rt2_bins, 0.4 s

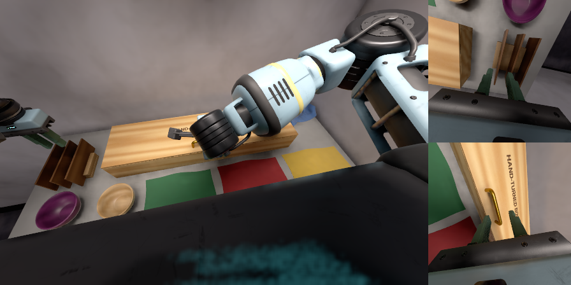R 424 -47 173, 57 0 -82, 82 0 57, 40. L 502 441 171, -1 0 -100, 1 100 0, 30. Base. Head -12 55. Camera 145 -14 553, 56 -11 -82, -20 -98 0

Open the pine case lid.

0 131 128 123 128 131 128 174 128 128 128 128 128 128 185 128 128 128 128 128
